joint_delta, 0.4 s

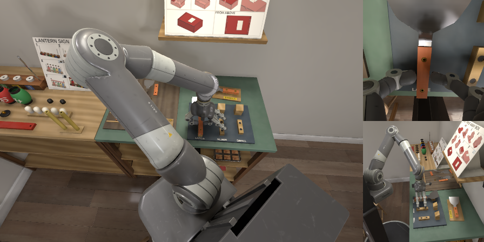R joints -18 49 -77 137 49 61 12, 297 -270 47, -2 -2 -100, -68 -73 3, 24, tips 0 -25 158, 30 123 158, 0 22 160, -30 122 160. Torso joints 734. Base. Head -40 56. Camera -5 111 771, 43 -36 -83, -64 -77 0

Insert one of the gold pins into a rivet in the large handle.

R491493487501486505505491t500505500i500501499m500495500r500502497 B500500500
